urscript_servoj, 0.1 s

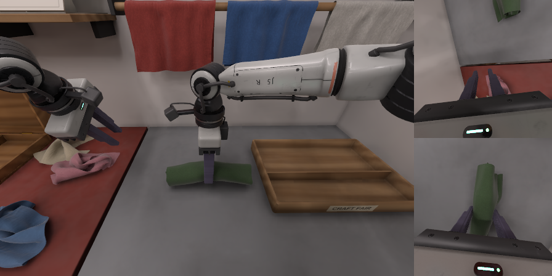R joints 111 8 -110 78 -66 79 -26, 486 -4 49, 0 0 -100, 100 1 0, 57. L joints 133 57 -125 110 -89 62 -40, 545 271 130, 50 -8 -86, -87 0 -50, 30. Torso joints 210. Base. Camera 157 0 413, 80 0 -60, 0 -100 0
servoj([1.9335, 0.1352, -1.9168, 1.3660, -1.1490, 1.3722, -0.4568]) # right
rq_move(140) # right
servoj([2.3203, 0.9886, -2.1808, 1.9232, -1.5448, 1.0749, -0.6922]) # left
rq_move(195) # left
set_torso([0.210])
set_base([0.000, 0.000, 0.0000])

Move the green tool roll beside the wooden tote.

servoj([1.9495, 0.1437, -1.9083, 1.3827, -1.1410, 1.3832, -0.4475]) # right
rq_move(144) # right
